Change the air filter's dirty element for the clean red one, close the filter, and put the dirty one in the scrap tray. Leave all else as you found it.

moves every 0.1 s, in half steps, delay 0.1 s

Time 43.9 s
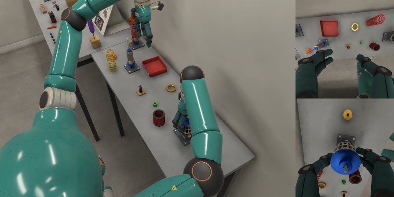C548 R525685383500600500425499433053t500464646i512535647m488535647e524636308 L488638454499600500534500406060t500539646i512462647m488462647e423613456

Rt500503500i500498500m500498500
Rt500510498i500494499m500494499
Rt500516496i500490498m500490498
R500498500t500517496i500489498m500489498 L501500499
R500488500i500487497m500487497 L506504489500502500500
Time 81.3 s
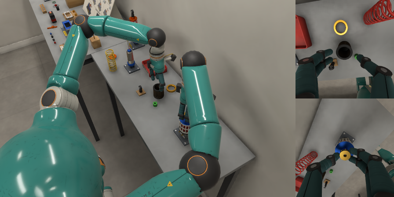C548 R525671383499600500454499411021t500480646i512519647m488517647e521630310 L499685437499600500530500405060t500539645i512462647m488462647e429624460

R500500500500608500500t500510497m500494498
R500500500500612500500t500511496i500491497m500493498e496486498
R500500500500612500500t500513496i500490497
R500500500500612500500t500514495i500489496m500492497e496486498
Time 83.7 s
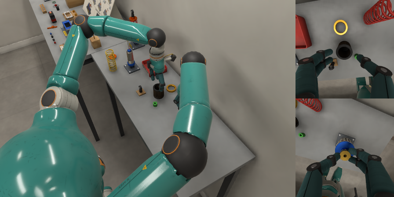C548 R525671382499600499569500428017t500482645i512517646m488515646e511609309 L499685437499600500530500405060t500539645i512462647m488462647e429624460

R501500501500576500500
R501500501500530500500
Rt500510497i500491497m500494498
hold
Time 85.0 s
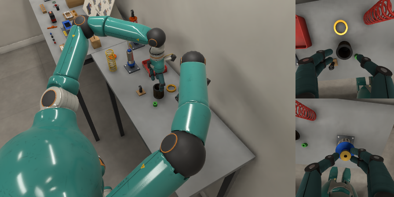C548 R525671383500600500568500427026t500478645i512522647m488521646e510609309 L499685437499600500530500405060t500539645i512462647m488462647e429624460

R500500500500386500500m500502500
R500500500500386500500t500499500
R500500500500386500500e513520499
R500502500500388500500
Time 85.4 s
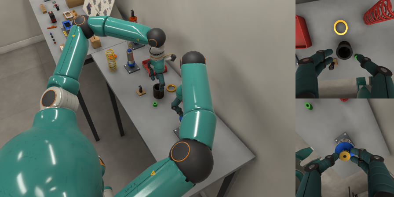C548 R525671383499600500600501504028t500477645i512522647m488522646e515615308 L499685437499600500530500405060t500539645i512462647m488462647e429624460

R500502500500386500500e508514500
R500500500500386500500
R500500500500386500500e507514502
R500502500500386500500e504508502
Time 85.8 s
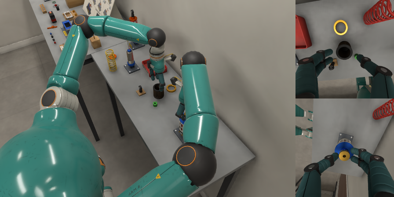C548 R525671383500600500562500579029t500476645i512522647m488522646e517619308 L499685437499600500530500405060t500539645i512462647m488462647e429624460

R500500500500386500500
R500500500500386500500
R500502500500386500500e506514503
R500500500500386500500t500500501
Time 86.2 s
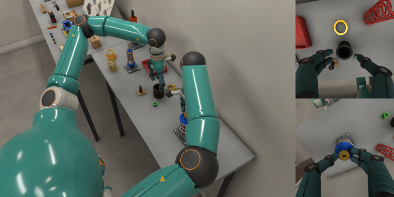C548 R525672383499600500480500598029t500476645i512522647m488522646e519622308 L499685437499600500530500405060t500539645i512462647m488462647e429624460

R500498500500386500500
R500500500500386500500e504512502
R500500500500386500500
R500500500500386500500
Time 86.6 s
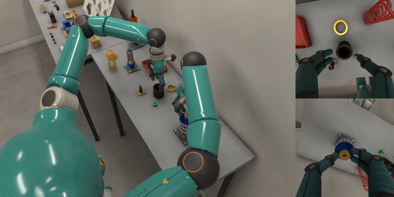C548 R525671383499600500412499548029t500476646i512522647m488522646e520625309 L499685437499600500530500405060t500539645i512462647m488462647e429624460

R500502500500386500500e504512502
R500500500500388500500
R500498500501386499500
R500502500500386500500e503512503
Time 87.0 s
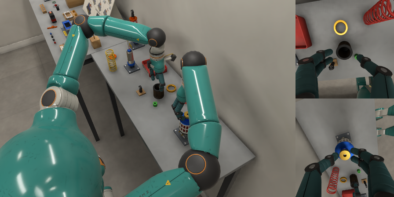C548 R525671383499600500406499465029t500476646i512522647m488522646e521628309 L499685437499600500530500405060t500539645i512462647m488462647e429624460

R500500500500386500500
R500500500500388500500
R500500500500424500500e501506501
hold
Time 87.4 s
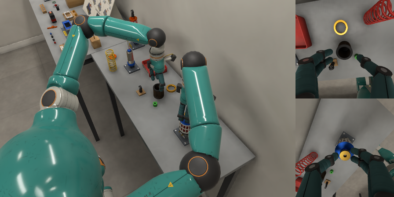C548 R525671383499600500462499407029t500476646i512522647m488522646e522631310 L499685437499600500530500405060t500539645i512462647m488462647e429624460

R500500500501496499500
hold
R500500500500500500500
hold
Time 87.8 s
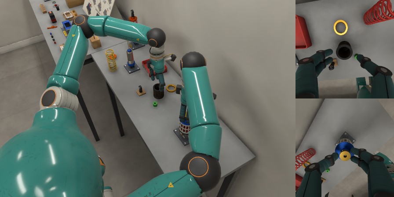C548 R525671383500600500468500405029t500476646i512522647m488522646e522631310 L499685437499600500530500405060t500539645i512462647m488462647e429624460

Rt500504500i500497500m500498501
Rt500506500i500494500m500496501
Rt500506500m500495500
R500500500500502500500t500506500i500494500m500494500
R500500500500506500500t500501499i500497499m500494499
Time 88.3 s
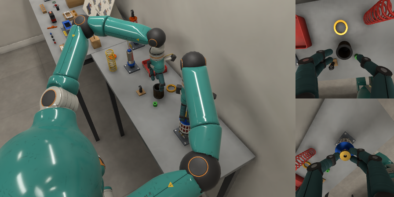C548 R525671383500600500468500405021t500480646i512518647m488519647e522631310 L499685437499600500530500405060t500539645i512462647m488462647e429624460

R500500500500516500500t500504498m500498499
R500500500500530500500t500510497i500494498m500495498
R500500500500560500500t500515495i500490497m500491497
R500500500500594500500t500516494i500488496m500489496e496484498
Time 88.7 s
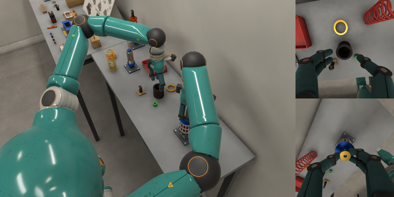C548 R525671383500600500456500410019t500481646i512517647m488517647e522631310 L499685437499600500530500405060t500539645i512462647m488462647e429624460

R499500499500610500500
R497500500500612500500
R497500500500612500500e496486498
R497500500500612500500
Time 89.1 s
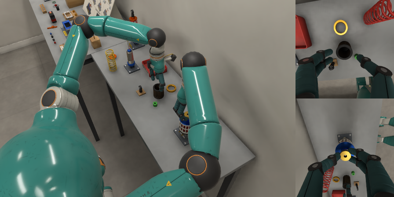C548 R525672383500600500406500467017t500483646i512516647m488517647e521628309 L499685437499600500530500405060t500539645i512462647m488462647e429624460

R497500503500612500500
R497498503501614501500e496488501
R497498503501614501500
R497500503500612500500e493484498
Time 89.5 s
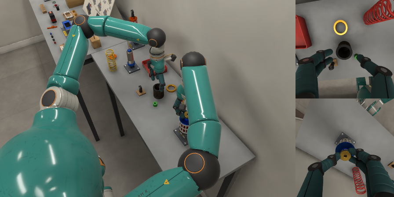C548 R525672382500600499413500549017t500482646i512516647m488516646e520625309 L499685437499600500530500405060t500539645i512462647m488462647e429624460

R498498504500612500500
R498498504501614499500e493484498
R498500504501614499500
R498500504501612501500e492482500
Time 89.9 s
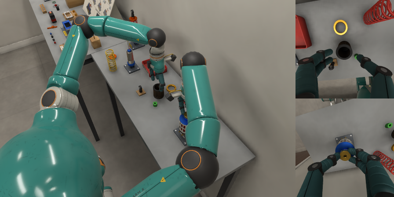C548 R525672382500600499480501598017t500482646i512516647m488516646e519622308 L499685437499600500530500405060t500539645i512462647m488462647e429624460

R498498504501612501500
R501498504501614499500e490480501
R501500504501614499500
R501498504501612499500e489480502
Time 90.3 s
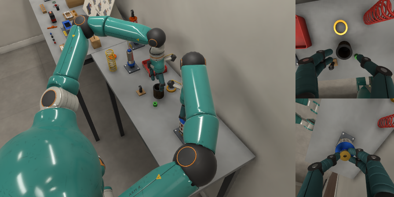C548 R525672382500600499561501579017t500482646i512516647m488516646e517618308 L499685437499600500530500405060t500539645i512462647m488462647e429624460

R501498504500612500500
R501500504500614500500e486480502
R500500503501614499500
R501498501501614499500e484476501
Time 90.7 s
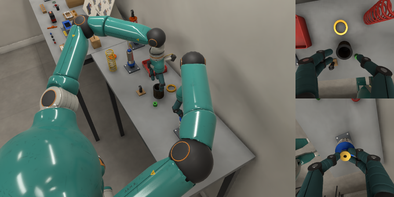C548 R525672382499600499600501506017t500482646i512516647m488516646e514614309 L499685437499600500530500405060t500539645i512462647m488462647e429624460

R501498501500614500500
R501498501500612500500
R501498501500612500500e481478503
R500500500500610500500
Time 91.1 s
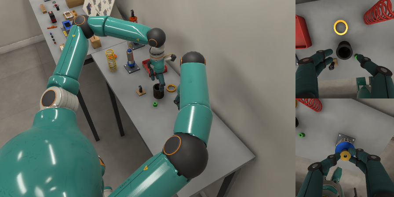C548 R525672383499600499570500428017t500482646i512516647m488516646e512610309 L499685437499600500530500405060t500539645i512462647m488462647e429624460

R500498500500574500500
R500498500500528500500
hold
hold
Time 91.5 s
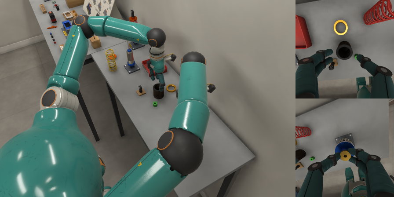C548 R525672383499600500522500402017t500482646i512516647m488516646e509607310 L499685437499600500530500405060t500539645i512462647m488462647e429624460

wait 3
R497498500
hold
R499498499500502500500
hold
Rt500513495i500491497m500492498
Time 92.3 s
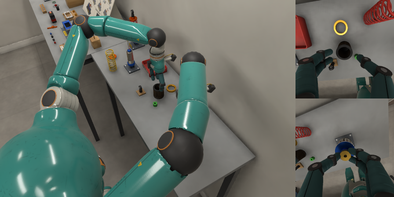C548 R525672383499600500522500402017t500482646i512516647m488516646e509607309 L499685437499600500530500405060t500539645i512462647m488462647e429624460

Rt500506498i500496499m500497499
R499498499500498500500t500499500i500501500m500501500
R499498499500488500500t500498500i500502500m500502500
R500498500500476500500t500497500i500503500m500503500
R500500500500446500500t500497500i500504500m500504500e506506500
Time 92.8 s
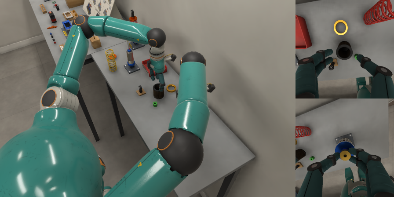C548 R525672383500600500526500403020t500480646i512518647m488518647e509607309 L499685437499600500530500405060t500539645i512462647m488462647e429624460

R500500500500410500500t500496499i500505499m500505499
R500500500500390500500i500503499m500503499
R501502499500386500500i500502500m500502500e516520496
R501502499500386500500
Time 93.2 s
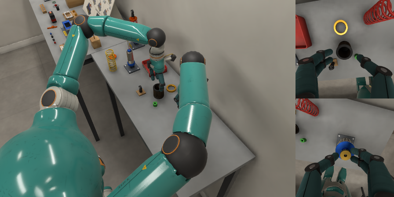C548 R524671383499600500576500435029t500476645i512523646m488522646e512611309 L499685437499600500530500405060t500539645i512462647m488462647e429624460

R500500500500386500500
R501500501500386500500e511518500
R500500500500386500500
R499500501500386500500
